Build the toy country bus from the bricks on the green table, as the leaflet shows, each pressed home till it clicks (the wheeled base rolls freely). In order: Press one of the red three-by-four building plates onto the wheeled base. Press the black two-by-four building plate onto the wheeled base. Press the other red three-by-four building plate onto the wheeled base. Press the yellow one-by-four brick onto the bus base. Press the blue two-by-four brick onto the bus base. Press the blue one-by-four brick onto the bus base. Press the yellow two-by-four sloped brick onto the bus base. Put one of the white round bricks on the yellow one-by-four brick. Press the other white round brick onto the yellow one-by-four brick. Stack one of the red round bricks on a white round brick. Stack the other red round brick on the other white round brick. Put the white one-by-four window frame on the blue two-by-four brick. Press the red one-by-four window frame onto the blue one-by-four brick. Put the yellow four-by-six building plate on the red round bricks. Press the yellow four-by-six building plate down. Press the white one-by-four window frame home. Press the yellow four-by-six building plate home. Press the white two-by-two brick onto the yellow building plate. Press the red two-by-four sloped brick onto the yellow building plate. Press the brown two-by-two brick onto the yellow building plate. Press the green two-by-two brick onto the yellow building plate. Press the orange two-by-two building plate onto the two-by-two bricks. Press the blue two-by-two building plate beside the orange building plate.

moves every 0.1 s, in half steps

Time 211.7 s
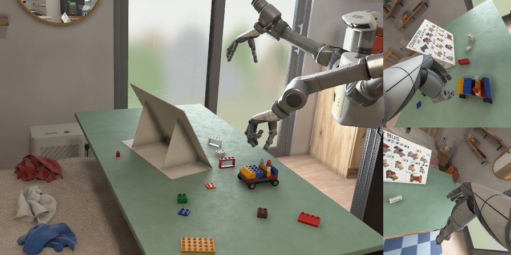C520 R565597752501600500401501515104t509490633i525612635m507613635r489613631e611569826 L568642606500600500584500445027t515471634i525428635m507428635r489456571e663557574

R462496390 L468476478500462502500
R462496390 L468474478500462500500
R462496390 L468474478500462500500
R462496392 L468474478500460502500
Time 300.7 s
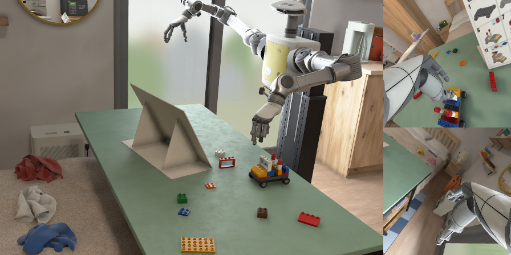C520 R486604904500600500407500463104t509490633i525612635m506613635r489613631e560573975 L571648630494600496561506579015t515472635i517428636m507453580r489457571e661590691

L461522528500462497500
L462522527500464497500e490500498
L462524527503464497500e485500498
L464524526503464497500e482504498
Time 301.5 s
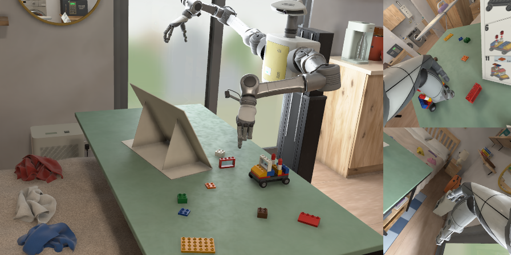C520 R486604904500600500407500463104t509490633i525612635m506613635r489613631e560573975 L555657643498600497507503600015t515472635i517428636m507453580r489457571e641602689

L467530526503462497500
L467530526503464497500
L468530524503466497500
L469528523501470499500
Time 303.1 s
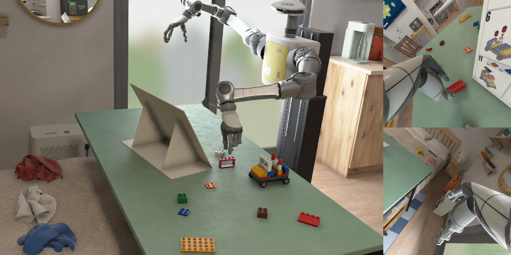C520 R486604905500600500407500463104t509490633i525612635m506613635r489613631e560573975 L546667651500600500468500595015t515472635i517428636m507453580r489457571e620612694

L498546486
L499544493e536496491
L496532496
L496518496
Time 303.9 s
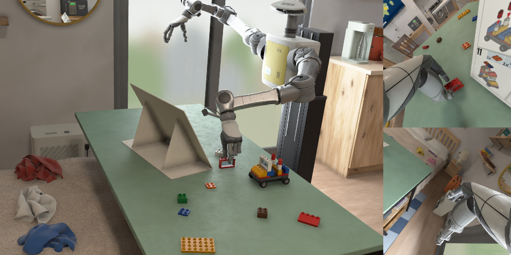C520 R486604904500600500407500463104t509490633i525612635m506613635r489613631e560572975 L546676648500600500468500595015t515472635i517428636m507453580r489457571e619616694

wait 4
L496506496
hold
L496506496
hold
hold
Lt501495500i500505500
Lt501494500i500506500
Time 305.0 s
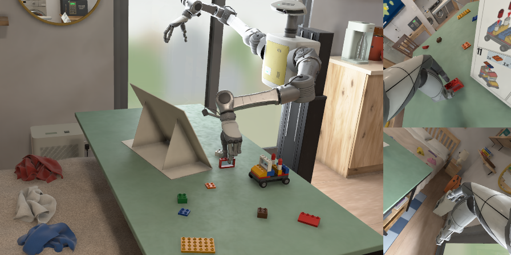C520 R486604904500600500407500463104t509490633i525612635m506613635r489613631e560572975 L546676648500600500468500595011t515469635i517430636m507453580r489457571e619616694

Lt501494500i500507500
Lt501494500i500507500
Lt501495500i501507500
Lt500498499i500503499
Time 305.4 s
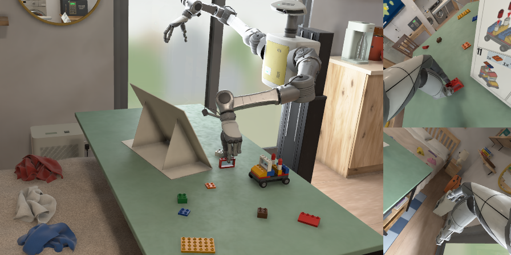C520 R486604904500600500407500463104t509490633i525612635m506613635r489613631e560572975 L546676648500600500468500595004t516465635i517436637m507453580r489457571e619616694

Lt501486495i502514494m500500498r500500499
Lt503473489i505526488m500500496r500500497
Lt504466484i506532483
Lt504467485m500500497r500500497
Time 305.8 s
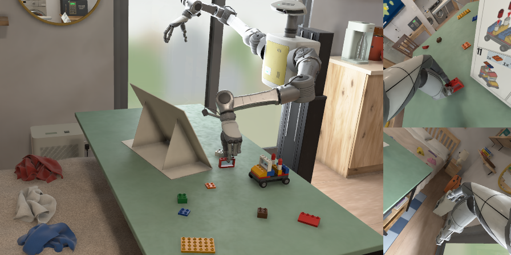C520 R486604904500600500407500463104t509490633i525612635m506613635r489613631e560572975 L546676648500600500468500595001t516463634i518438635m507453577r489457568e619616694

L496502496t504467486m500500497r500500497
L496500496t504468486m500500497r500500497
L496498496t504468485m500500497r500499497
L496494498t504467485i505532484m500500497r500499497
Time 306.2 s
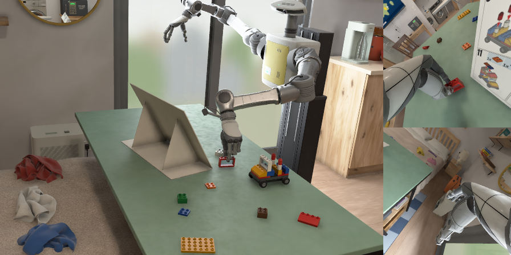C520 R486604904500600500407500463104t509490633i525612635m506613635r489613631e560572975 L546675648500600500468500595001t516463634i518438635m507453573r489456564e619615694

L497488497t504467485m500500497r500499497
L497482497t504468485m500500497r500499497
L496480496t504468485m500500497
L496484496t504468485m500499498r500499499
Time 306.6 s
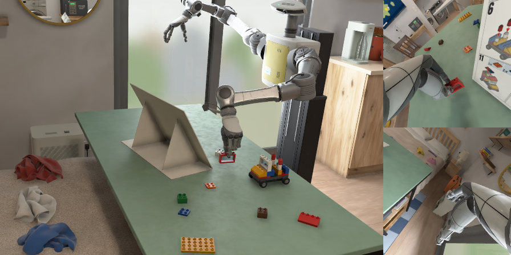C520 R486604904500600500407500463104t509490633i525612635m506613635r489613631e560572975 L546670648500600499468500595001t516462634i518437636m507453569r489455561e620614694

L497490497t504468486i506533483m500499498r500499499
L496498498t504469486m500499499r500499499
Lt504468486
Lt504468485
Lt504468485
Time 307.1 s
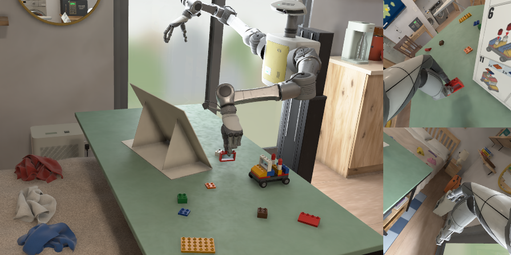C520 R486604904500600500407500463104t509490633i525612635m506613635r489613631e560572975 L546669648500600500468500595002t516462634i517437636m507451568r489454560e620613694

L496494496t504468486
L497474497501504501500t504468486
L503458494500512500500t504468486
L515454489499524499500t504468486
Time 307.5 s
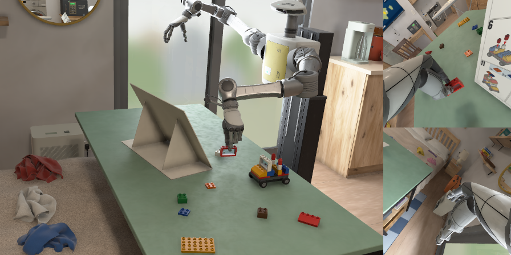C520 R486604904500600500407500463104t509490633i525612635m506613635r489613631e560572975 L547664648500600500472500596002t516462634i517437636m507451568r489454560e622610693

L527458485500532500500t504468485
Re542478510 L537464482500536500500t504468485e608438481
L542468480500538500500t504468485
L546474479501538499500t504468486
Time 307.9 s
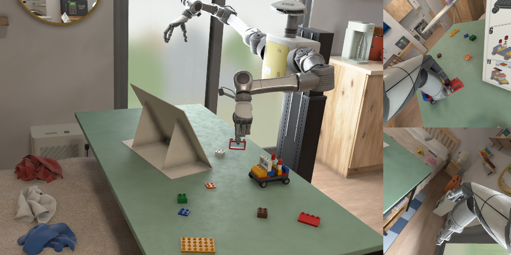C520 R486604904500600500407500463104t509490633i525612635m506613635r489613631e560572975 L556654645500600498500502600002t516462634i517437636m507451568r489454560e636602690

L547476478500538500500t504468486
L547476478500538500500t504468486
L550480478500538500500t504468486
L550482478500538500500t504468486
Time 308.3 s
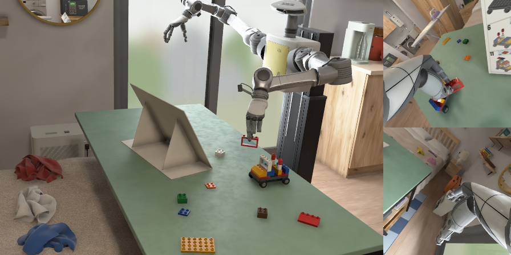C520 R486604904500600500407500463104t509490633i525612635m506613635r489613631e560572975 L567649640501600498529502596002t516462634i517437636m507451568r489454560e653594690

L550480478501538501500t504468486
L550480475500536503500t504468486
L550484475499536501500t504468486
L553486475499538501500t504468486
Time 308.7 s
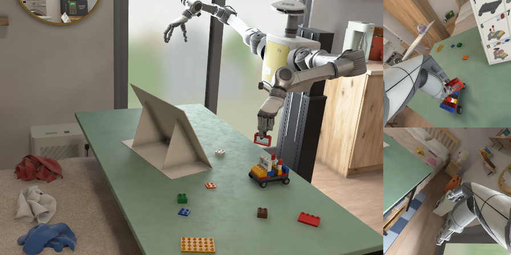C520 R486604904500600500407500463104t509490633i525612635m506613635r489613631e560572975 L578645636500600497554503584002t516462634i517437636m507451568r489454560e666585693

L553488475500538500500t504468486
L555490476500538500500t504468486
L553494475501536501500t504468486
L553502475501536501500t504468486
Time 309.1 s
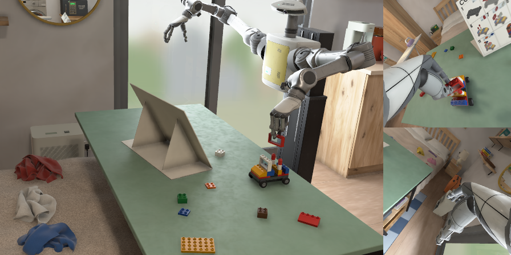C520 R486604904500600500407500463104t509490633i525612635m506613635r489613631e560572975 L590643631498600497575503566002t516462634i517437636m507451568r489454560e675577697

L552514476499538501500t504468486
L546528479499538501500t504468486
L532542484499534501500t504468486
L513554491500528500500t504468486
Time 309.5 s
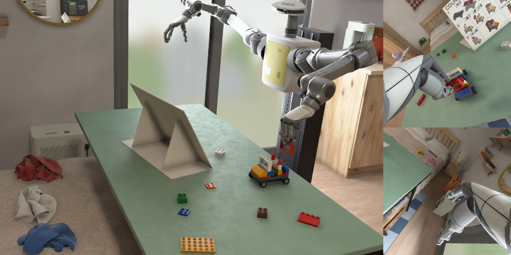C520 R486604904500600500407500463104t509490633i525612635m506613635r489613631e560572975 L599649628496600496589505545002t516462634i517437636m507451568r489454560e677576698

L502560496500518500500t504468486
L497554500t504468486
L497538500t504468486
Lt504468486
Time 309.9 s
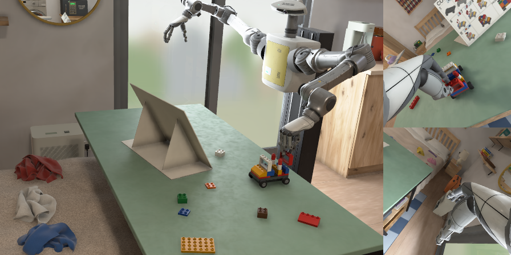C520 R486604904500600500407500463104t509490633i525612635m506613635r489613631e560572975 L599658627495600497592505540002t516462634i517437636m507451568r489454560e674580696

L497504500t504468486
L497502500t504468486
Lt504468486
Lt504468486
Lt504468486
Lt504468486
Lt504468486
Lt504468486
Lt504468486
Lt504468486
Lt504468486
Lt504468486
Lt504468486
Lt504468486
Lt504468486
L496500501t504468486
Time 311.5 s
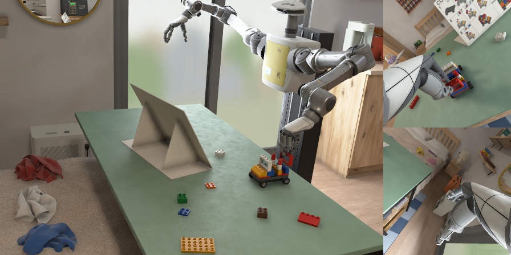C520 R486604904500600500407500463104t509490633i525612635m506613635r489613631e560572975 L599659627496600497592505540002t516462634i517437636m507451568r489454560e674580696

Lt504468486
L496500501t504468486
Lt504468486
Lt504468486
L494502500t504468486
L487504498499502499500t504468486
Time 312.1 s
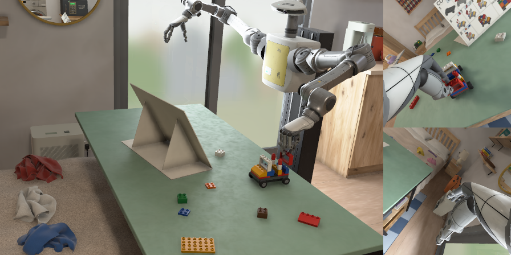C520 R486604904500600500407500463104t509490633i525612635m506613635r489613631e560572975 L599658628496600497592505540002t516462634i517437636m507451568r489454560e674580696

L480506496t504468486
L483510497t504468486
L490514498t504468486
L497514500t504468486
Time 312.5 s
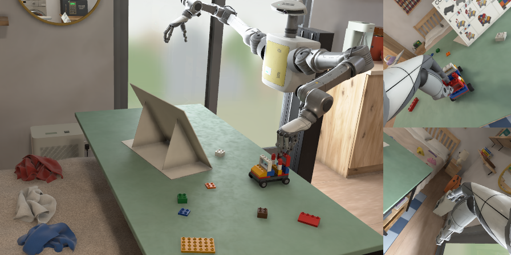C520 R486604904500600500407500463104t509490633i525612635m506613635r489613631e560572975 L597660627496600496592505539002t516462634i517437636m507451568r489454560e673581695

L499510499t504468486
L497506500t504469486
L496506498t504469486
Lt504468486
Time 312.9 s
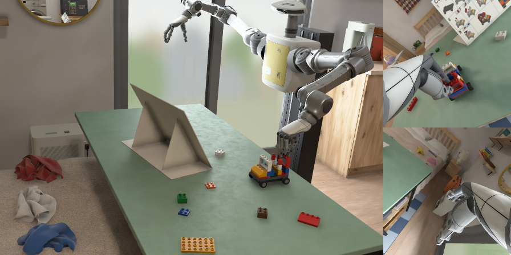C520 R486604904500600500407500463104t509490633i525612635m506613635r489613631e560572975 L597661627496600496592505539002t516462634i517437636m507451568r489454560e673582695

Lt504468486
Lt504469486
L496504501t504469486
Lt504469486
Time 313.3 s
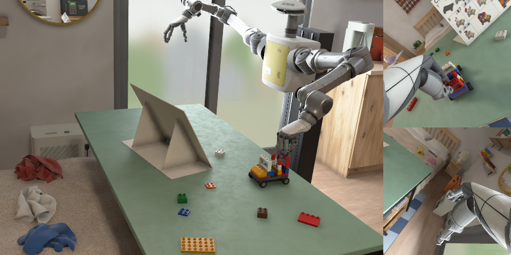C520 R486604904500600500407500463104t509490633i525612635m506613635r489613631e560572975 L597661627496600496592505539002t516462634i517437636m507451568r489454560e673582695

L496504501t504468486
Lt504468486
L496506498t504469486
Lt504469486
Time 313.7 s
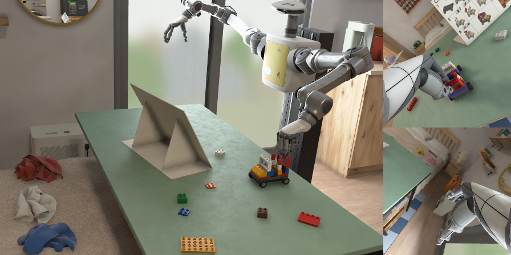C520 R486604904500600500407500463104t509490633i525612635m506613635r489613631e560572975 L597661627496600496592505539002t516462634i517437636m507451568r489454560e673582695

Lt504469486
Lt504469486
Lt504469486
Lt504469486
Lt504469486
Lt504469486
Lt504469486
Lt503476490i505526488
L497504500t501492498i502509497
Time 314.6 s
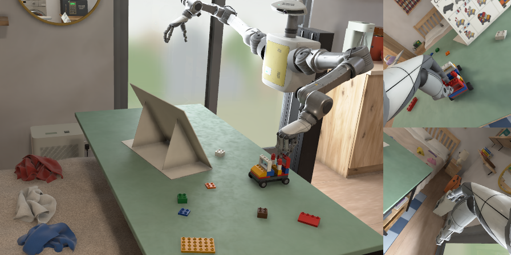C520 R486604904500600500407500463104t509490633i525612635m506613635r489613631e560572975 L597661627496600496592505539002t516463634i517437636m507451568r489454560e672582695

L497502500t500501500i500499500
hold
L496500498
L496488498t500500499i500500499
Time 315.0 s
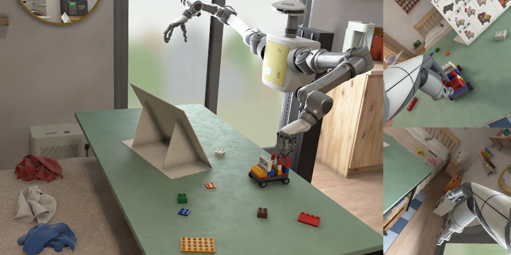C520 R486604904500600500407500463104t509490633i525612635m506613635r489613631e560572975 L597661627496600496592505539005t516465634i517435636m507451568r489454560e673582695

L496476498t500502500i500498500
L490470495501498499500t499506500i499493500m500501503r500501503
L481474491503498494500t499509500i499490500m500500505r500501506
L467486485506498492500t498510500i499490500m500503505r500501506
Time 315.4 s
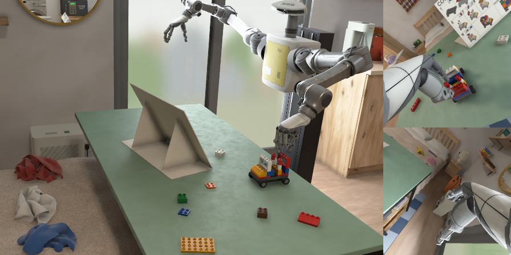C520 R486604904500600500407500463104t509490633i525612635m506613635r489613631e560572975 L596655626498600497592503540014t515471634i516429636m507452571r489455563e672581695

L458496479506498492500t499509500i500490500m500501506r500501506
L460504477506498492500t498510500i500490500m500499505r500501505
L465502480504498493500t498510500i500490500m500499506r500501504
L479500487t499509500i500491500r500501502
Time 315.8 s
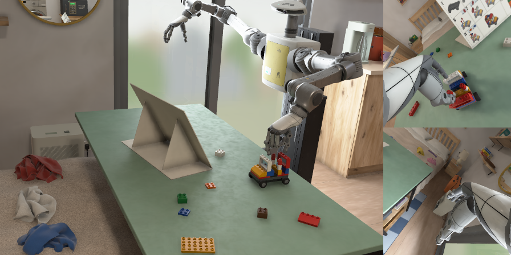C520 R486604904500600500407500463104t509490633i525612635m506613635r489613631e560572975 L588655623504600502591496541035t513485634i516414636m507453579r489456571e663588692

hold
hold
hold
hold
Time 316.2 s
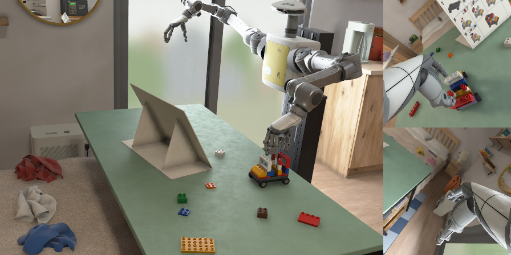C520 R486604904500600500407500463104t509490633i525612635m506613635r489613631e560572975 L588654622504600502591496542041t512488634i516410636m507453580r489457571e662588691

hold
hold
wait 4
L499504496
hold
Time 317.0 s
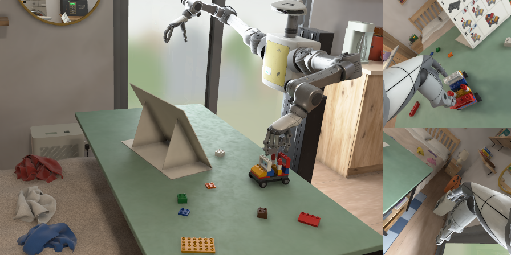C520 R486604904500600500407500463104t509490633i525612635m506613635r489613631e560572975 L588655622504600502591496542041t512488634i516410636m507453580r489457571e662588691

L497502497
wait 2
L497510497
L497518497
L497518497
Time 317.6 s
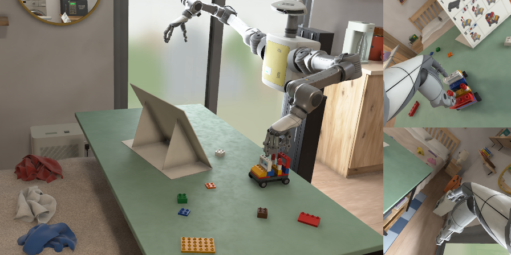C520 R486604904500600500407500463104t509490633i525612635m506613635r489613631e560572975 L588656622504600502591496542041t512488634i516410636m507453580r489457571e662589691

L497514497e527468511
L499510499e528470509
L499508499
L499512499499500501500
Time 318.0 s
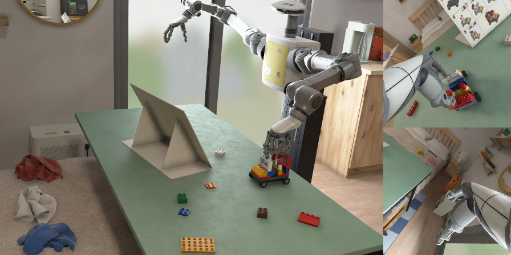C520 R486604904500600500407500463104t509490633i525612635m506613635r489613631e560572975 L588657622504600502591496542042t512489634i516410636m507453580r489457571e661588691

L497516497
hold
hold
Lt501496501i500502500
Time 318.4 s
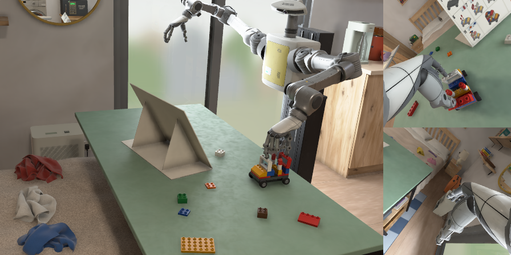C520 R486604905500600500407500463104t509490633i525612635m506613635r489613631e560572975 L588658622503600501591497542045t512491634i516408636m507453580r489457571e661588691

hold
Lt500497500i500501500
L497516497500500503500t501495500
L497520497498500504500
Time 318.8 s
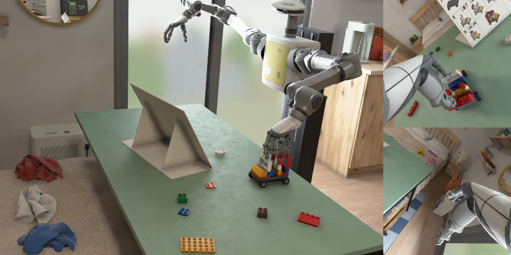C520 R486604905500600500407500463104t509490633i525612635m506613635r489613631e560572975 L588658622503600501591497542046t512492634i516408635m507453580r489457571e662588691

L497522497497500506500t501494500
L500524497498500507500t501493500
L500526497498500507500t501493500i500504500
L500526497497500508500t501494500i501504500
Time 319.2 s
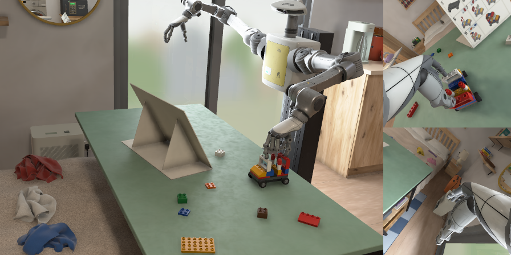C520 R486604905500600500407500463104t509490633i525612635m506613635r489613631e560572975 L588658622499600499591502542043t512489634i516407635m507453580r489457571e663588692

L500528497i501504500
L497530497500500506500
L496532496
L497532497500502503500t500497501
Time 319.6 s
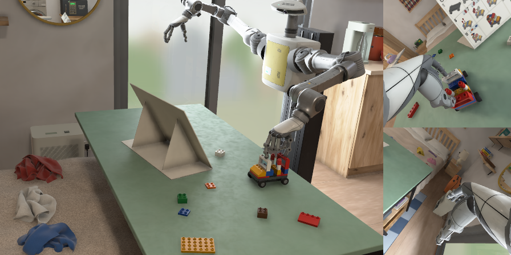C520 R486604905500600500407500463104t509490633i525612635m506613635r489613631e560572975 L588658622496600497591505542042t512488633i517407635m507453580r489457571e664588692

Li500506500
Lt500498501
L497528497501502501500
L496518496503502497500t500498501i500506501
